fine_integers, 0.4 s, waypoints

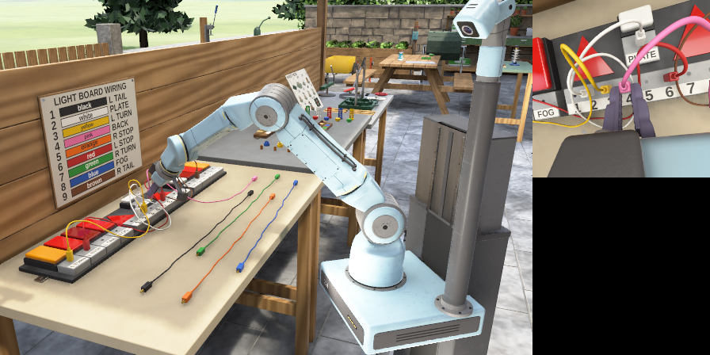R 645 -358 933, 50 -38 -78, -59 -81 1, 12. Base. Camera 631 1047 1460, -23 -91 -33, -97 24 0
64464,-35834,93257,26408,-8475,9237,1163,0,0,0

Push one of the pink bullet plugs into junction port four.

64597,-35908,92267,26421,-8319,9462,0,-4,-6,0
